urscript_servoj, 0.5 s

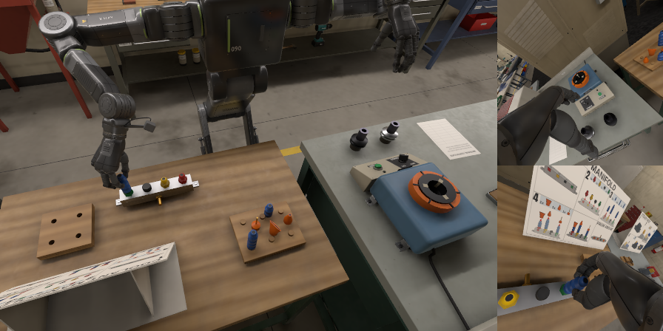R joints 107 97 -124 122 -140 61 -104, 357 -485 954, 2 -1 -100, 82 -58 2, 18, tips 14 30 124, 24 63 124, 5 63 125, -10 43 56, -22 42 51. L joints 103 86 -62 127 90 -94 41, 334 351 1223, 0 0 -100, -100 0 0, 96, tips 15 12 123, 21 -106 124, 4 -106 125, -13 -107 122, -28 -104 102. Torso joints 360. Base. Camera 917 -317 1640, -57 25 -78, 33 94 6
servoj([1.8628, 1.6981, -2.1686, 2.1258, -2.4370, 1.0717, -1.8067]) # right
rq_move(208) # right
set_thumb([0.014, 0.030, 0.124]) # right
set_index([0.024, 0.063, 0.124]) # right
set_middle([0.005, 0.063, 0.125]) # right
set_ring([-0.010, 0.043, 0.056]) # right
set_little([-0.022, 0.042, 0.051]) # right
servoj([1.7915, 1.4928, -1.0904, 2.2196, 1.5785, -1.6338, 0.7182]) # left
rq_move(0) # left
set_thumb([0.015, 0.012, 0.123]) # left
set_index([0.021, -0.106, 0.124]) # left
set_middle([0.004, -0.106, 0.125]) # left
set_ring([-0.013, -0.107, 0.122]) # left
set_little([-0.028, -0.104, 0.102]) # left
set_torso([0.360])
set_base([0.000, 0.000, 0.0000])

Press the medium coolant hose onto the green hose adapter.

servoj([1.8627, 1.7102, -2.1487, 2.1385, -2.4217, 1.0877, -1.8237]) # right
rq_move(248) # right
set_thumb([0.016, 0.048, 0.118]) # right
set_index([0.022, 0.056, 0.123]) # right
set_middle([0.006, 0.055, 0.122]) # right
set_little([-0.021, 0.041, 0.052]) # right
servoj([1.7937, 1.5011, -1.0878, 2.2248, 1.5833, -1.6335, 0.7167]) # left
set_base([0.000, 0.000, -0.0001])
